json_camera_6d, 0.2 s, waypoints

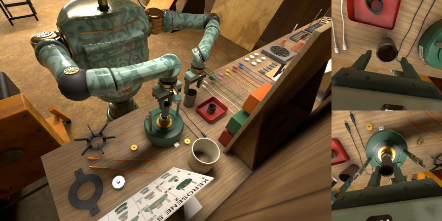R -1 -23 725, -6 62 78, -80 44 -41, 32. L 145 -118 905, -6 63 77, -80 44 -42, 82. Base. Camera 746, 6 -62 -78
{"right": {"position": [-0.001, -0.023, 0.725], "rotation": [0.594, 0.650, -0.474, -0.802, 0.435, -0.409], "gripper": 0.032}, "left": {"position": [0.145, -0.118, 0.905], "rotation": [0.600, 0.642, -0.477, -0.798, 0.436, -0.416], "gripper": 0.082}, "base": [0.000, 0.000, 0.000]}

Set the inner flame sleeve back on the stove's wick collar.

{"right": {"position": [-0.002, -0.022, 0.728], "rotation": [0.594, 0.650, -0.474, -0.802, 0.436, -0.408], "gripper": 0.023}, "left": {"position": [0.145, -0.114, 0.908], "rotation": [0.600, 0.641, -0.479, -0.798, 0.441, -0.410], "gripper": 0.082}, "base": [0.000, 0.000, 0.000]}
